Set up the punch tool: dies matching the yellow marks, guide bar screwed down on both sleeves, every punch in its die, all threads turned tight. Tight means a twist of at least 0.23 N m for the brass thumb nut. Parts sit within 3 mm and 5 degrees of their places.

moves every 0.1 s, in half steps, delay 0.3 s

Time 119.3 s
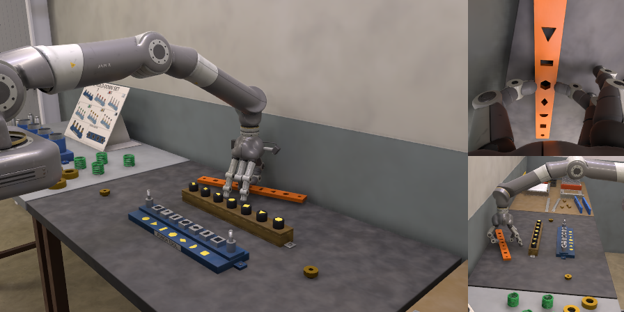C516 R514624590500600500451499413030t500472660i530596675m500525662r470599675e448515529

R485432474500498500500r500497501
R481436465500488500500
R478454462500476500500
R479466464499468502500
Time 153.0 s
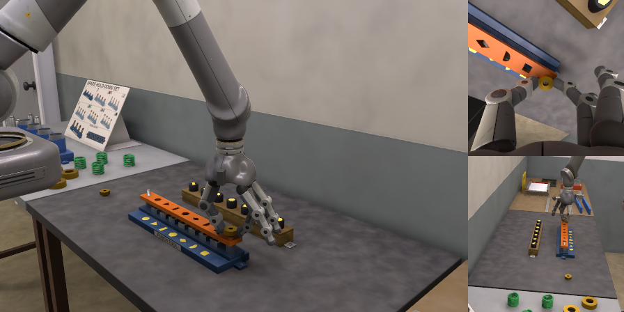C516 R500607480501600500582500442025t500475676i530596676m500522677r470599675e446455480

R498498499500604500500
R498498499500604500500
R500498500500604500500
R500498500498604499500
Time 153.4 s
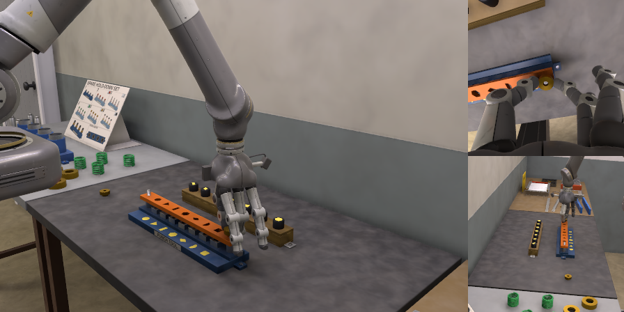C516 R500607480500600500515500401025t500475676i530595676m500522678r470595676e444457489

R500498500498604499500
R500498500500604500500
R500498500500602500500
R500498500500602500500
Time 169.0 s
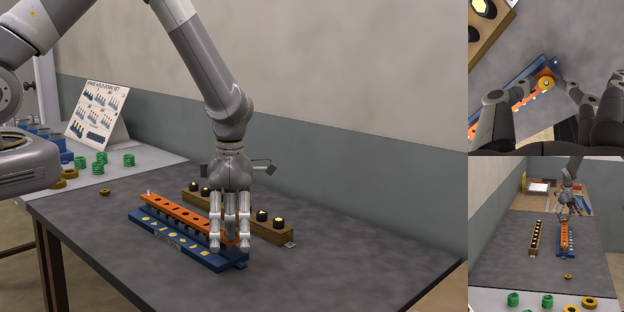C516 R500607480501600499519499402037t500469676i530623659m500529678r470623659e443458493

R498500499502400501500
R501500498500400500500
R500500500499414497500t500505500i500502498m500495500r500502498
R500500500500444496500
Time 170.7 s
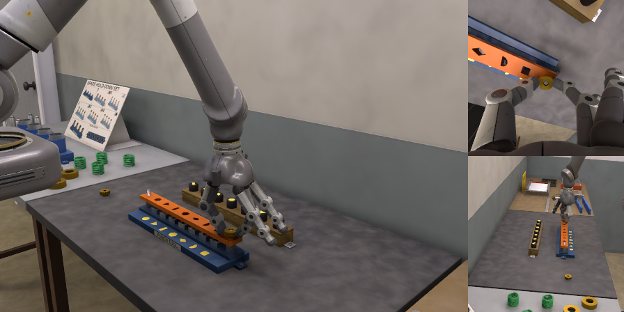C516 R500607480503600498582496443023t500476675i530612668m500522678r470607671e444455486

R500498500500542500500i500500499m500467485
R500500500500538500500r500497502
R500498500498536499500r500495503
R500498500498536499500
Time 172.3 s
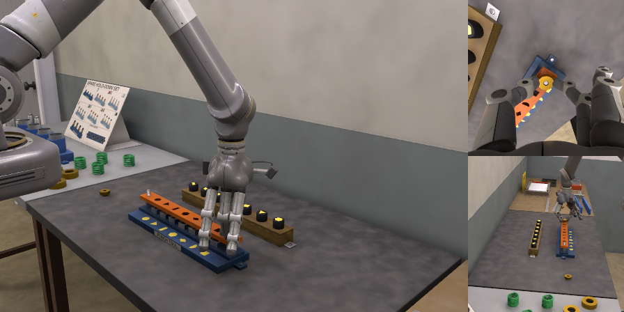C516 R500608480499600496469496405023t500476675i530601674m500522678r470601674e441462503

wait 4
R500496500500516500500
R500496500500532500500
R500498500501540498500
R500498500501544498500
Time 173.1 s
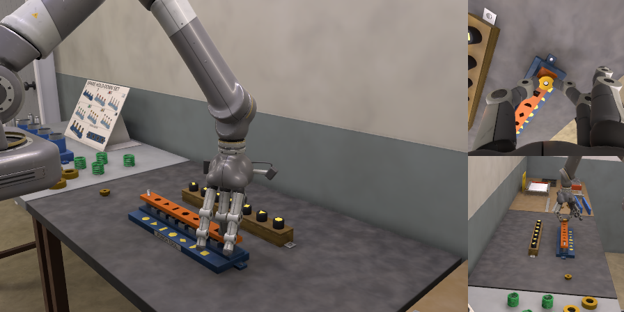C516 R500607480498600496462496408023t500476675i530601674m500522678r470600674e441463504

R500496500500544500500t500520492m500468486r500498500
R500496500500542500500
R500498500500538500500
R500498500500528500500m500469486r500496502
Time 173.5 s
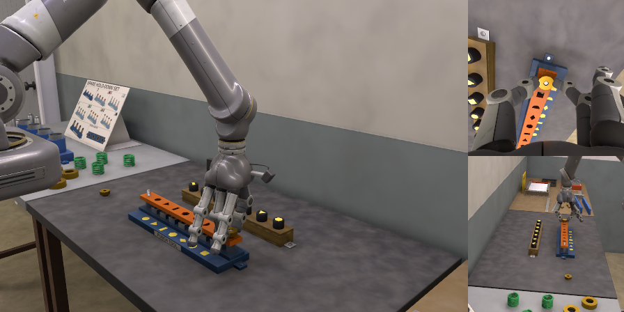C516 R500607480498600497438496422023t500476675i530601674m500522678r470600674e440465508

R500496500500516500500
hold
Rt500519492
hold
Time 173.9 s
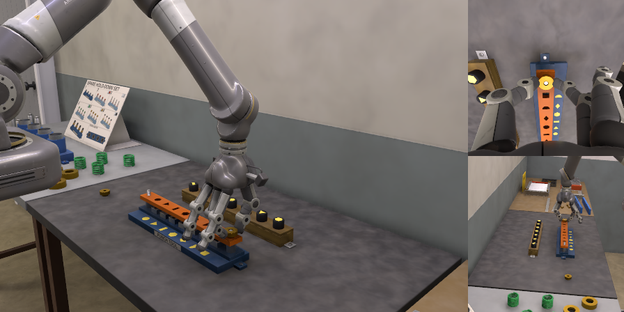C516 R500607480497600498420496440023t500476675i530601674m500522678r470597675e440468511

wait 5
R500496500500516500500
R500496500500532500500
R500496500500538500500
R500496500500542500500
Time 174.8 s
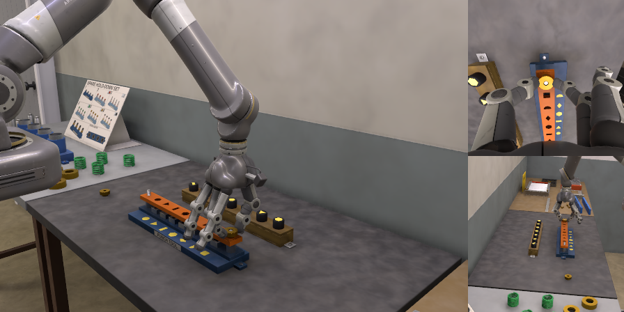C516 R500607480497600498419496442023t500476675i530601674m500522678r470594677e440468511

R500496500500546500500
R500496500500544500500
R500496500500536500500
R500496500500528500500
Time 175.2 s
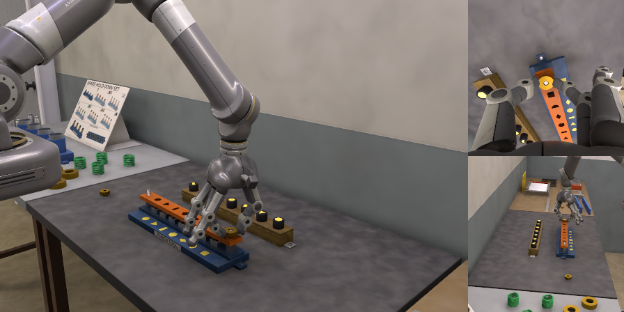C516 R500607480496600499405496469023t500476675i530601674m500522678r470594677e439471515

R499496502500516500500
hold
hold
R500496500500516500500
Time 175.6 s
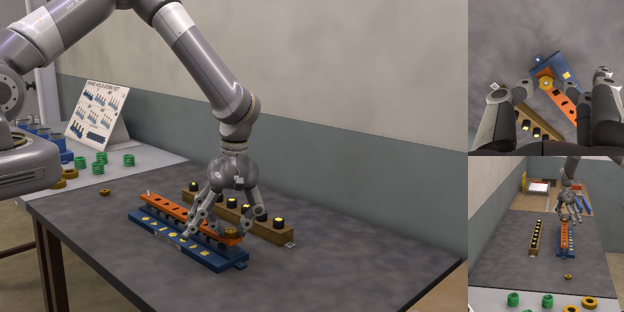C516 R500607480496600500400496495023t500476675i530601674m500522678r470594677e438474517

R500496500500532500500
R499496502498540499500
R500496500500544500500
R500496500501544498500
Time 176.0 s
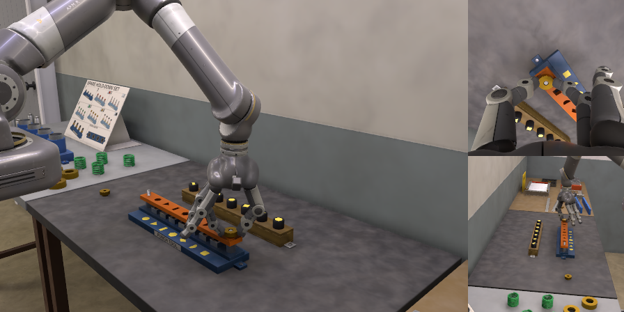C516 R500607480496600500400496504023t500476675i530601674m500522678r470594677e438475519

R500496500501544498500
R500496500500538500500
R500496500500528500500
R499496502500514500500
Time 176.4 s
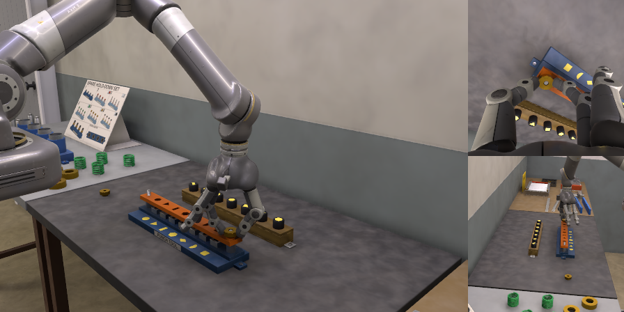C516 R500607480497600502408496540023t500476675i530601674m500522678r470594677e437478522

hold
hold
R500496500500514500500
R500496500500526500500
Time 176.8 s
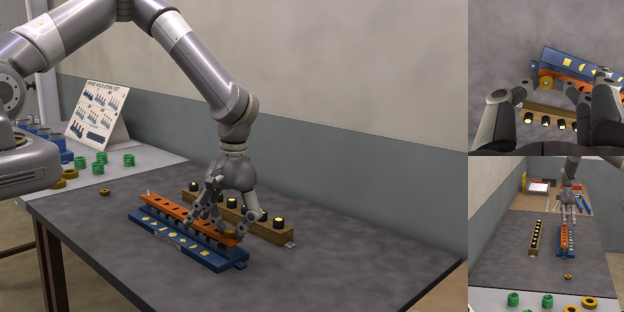C516 R500607480496600502415496552023t500476675i530601674m500522678r470594677e437480524

R500496500500532500500
R500496500500536500500
R500496500500532500500e491520520
R499496502500524500500e489528526
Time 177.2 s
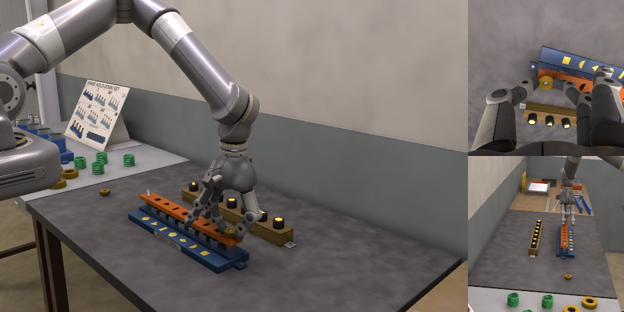C516 R500607480497600502422496563023t500476675i530601674m500522678r470594677e436482525

R499496502498512499500
hold
hold
R500494500t500516494i500505497m500476490
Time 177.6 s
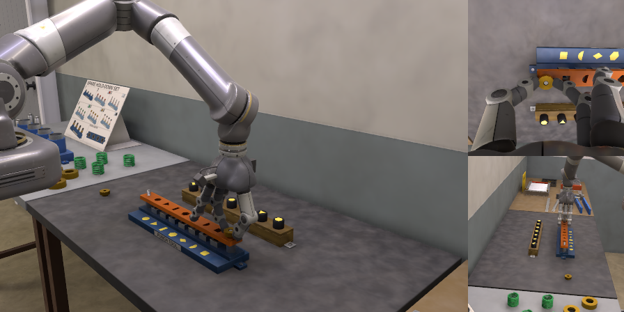C516 R500607480497600503437496578023t500475675i530601674m500522678r470594677e435487529

Rt500505498i500502499m500491497
R500492500t500499500i500501500m500501500
Rt500498500i500499500m500502500
R500492500t500497500m500503500e496506505
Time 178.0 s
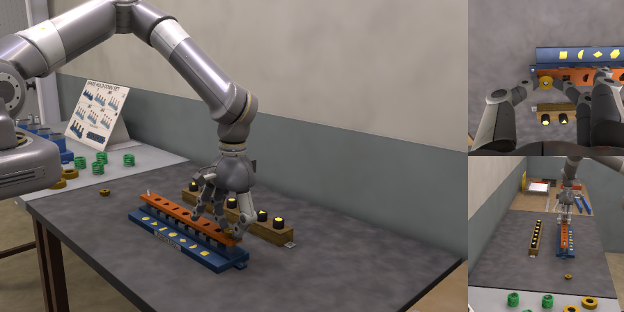C516 R500607480497600502437496578024t500475676i530602674m500522678r470594677e435487529

R500494500t500496500i500498501m500503500e494512508
Rt500495500i500510494m500505500r500515492e497510507
R498500499i500516489r500522487
Ri500518488r500523486
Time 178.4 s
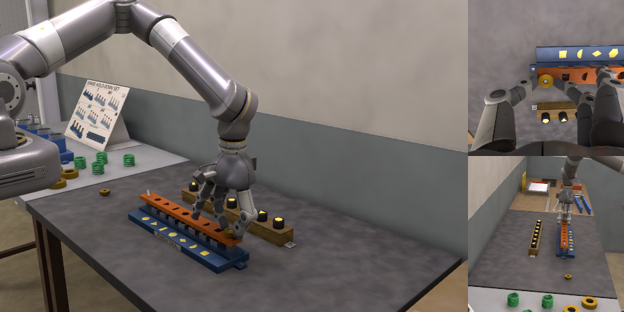C516 R500606480498600503437496578030t500472676i530601674m500525678r470594677e434488530

Ri500514489r500516489
Ri500510492r500510492
Ri500506495r500506495
R500502500i500504497
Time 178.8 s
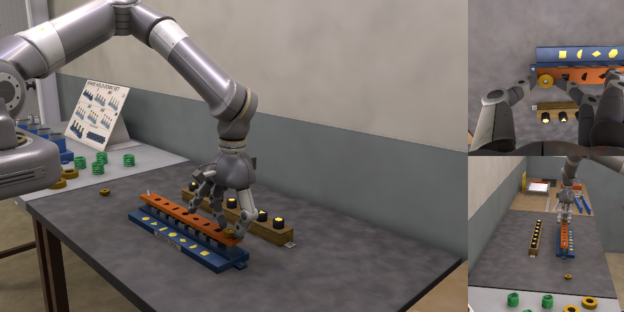C516 R500606480497600502437497578038t500468676i530618663m500529678r470618662e433488531

Rr500504496
R500502500
hold
Rr500504496
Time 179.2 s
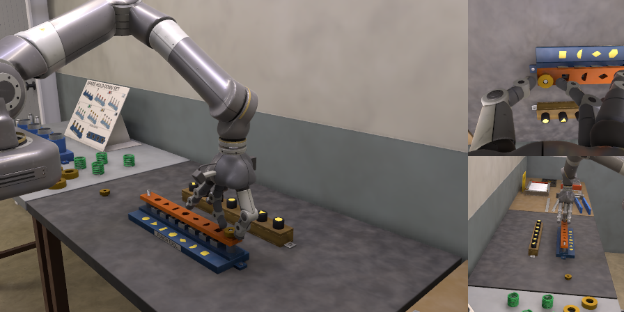C516 R500606480497600502437496578038t500468676i530624657m500529678r470623659e434488531

Ri500502498
R500500500
R500502500497500497500
R500504500496500494500
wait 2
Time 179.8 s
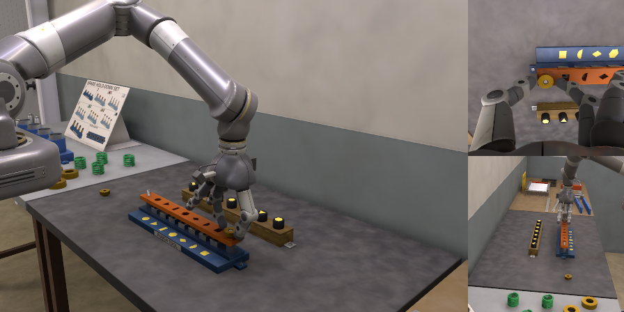C516 R500607480498600502437498578038t500468676i530623659m500529678r470622659e433489531

hold
R501500498500488500500
R501500498500470500500
R500500500500442500500
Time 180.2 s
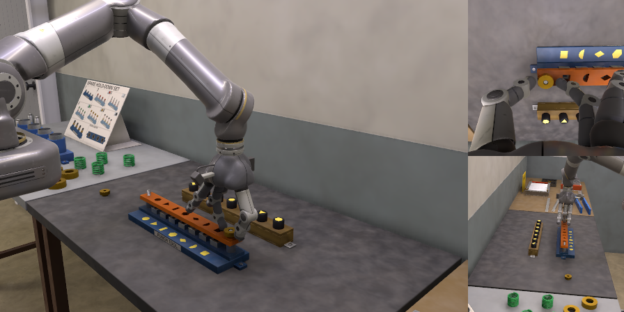C516 R500607480500600501437499578038t500468676i530623659m500529678r470622659e432489532

R500500500500420500500
R501500498500410500500
R500500500500408500500
R500500500500408500500
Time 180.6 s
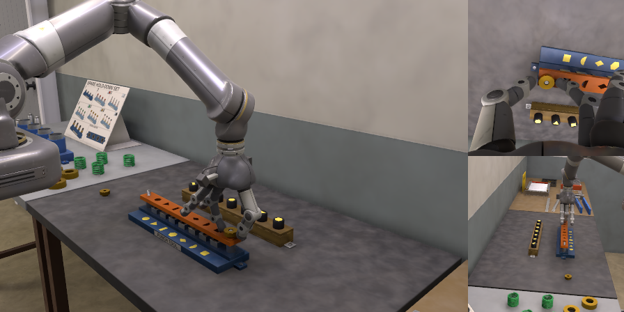C516 R500607480500600501415500553038t500468676i530623659m500529678r470622659e434484528

R500500500500408500500
R500498500500408500500
R500498500500408500500
R500500500500408500500
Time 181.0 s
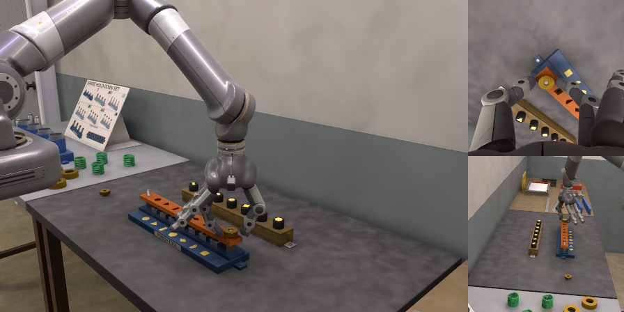C516 R500607480499600500403499476038t500468676i530623659m500529678r470622659e436475520

R500500500500414500500t500504500i500502498m500495500r500503497
R500500500494438504500t500510500m500494500
R501502503486464507500
R500502504489484506500t500505500m500494500r500503497
